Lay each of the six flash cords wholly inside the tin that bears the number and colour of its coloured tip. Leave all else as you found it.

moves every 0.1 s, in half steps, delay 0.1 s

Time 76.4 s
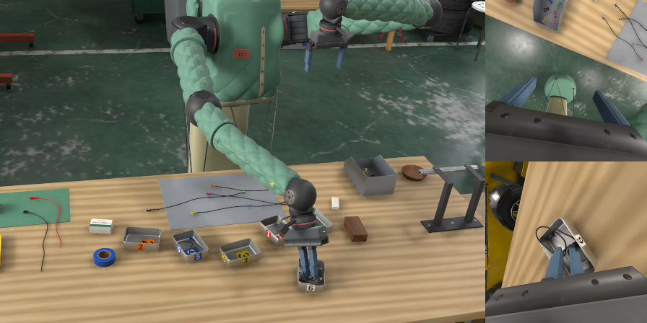C531 R566775568520584449422545544014e484720703 L582695734500600500407500462110e679661811

R498492507
R498478507
R496458507
R484434512498500500500
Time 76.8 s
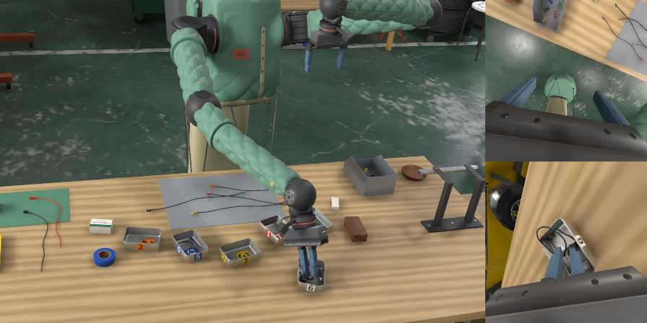C531 R566773568520584449422545544014e483718703 L582695734500600500407500462110e679661811

R467422516
R443434527e438478493
R431456536e422486493
R447476526
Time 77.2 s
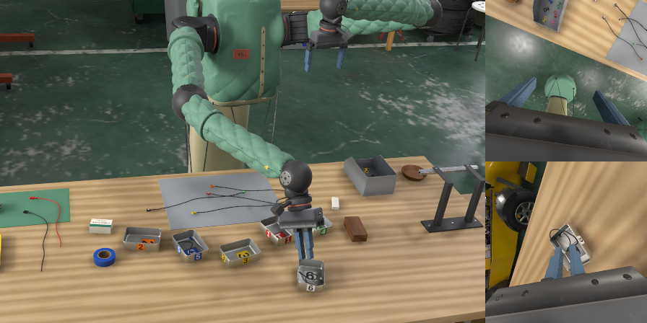C531 R557760572519583448422545543014e464712701 L582694734500600500407500462110e679661811

R479492514
hold
R502498501 L504498501
R500496502500498500500
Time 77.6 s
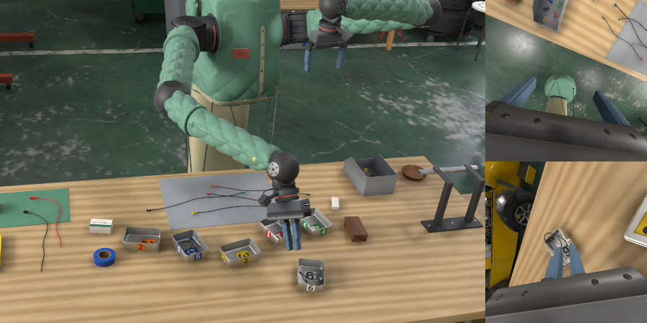C531 R553758574520583448422545543014e460712701 L582695734500600500407500462110e679661811

R504500499496488507500
R512510491489474515500 L497496505
R526522479480454528500
R534532471473440540500
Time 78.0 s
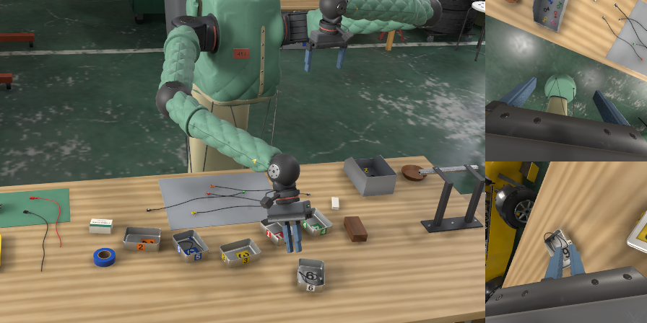C531 R555760572520582447414541530014e464714701 L582694734500600500407500462110e679661811

R531528474474444537500
R522518482482460527500
R514520482489478515500
R512528483
